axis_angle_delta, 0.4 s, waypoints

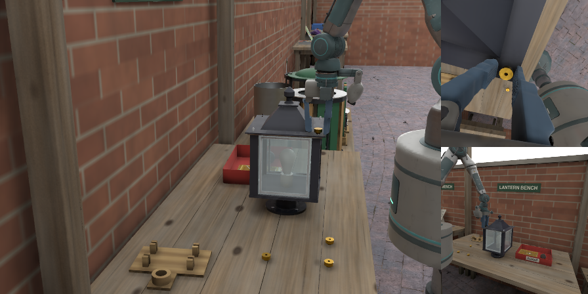R 383 -170 306, 0 0 -100, -99 -15 0, 32. Base. Camera 169 1271 684, 34 -90 -29, -94 -35 -1

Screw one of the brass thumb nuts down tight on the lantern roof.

position: 0.7 -0.6 0.0; rotation: -0.01 0.00 1.00 39.8; gripper: 1.9
base: 0.0 0.0 0.0
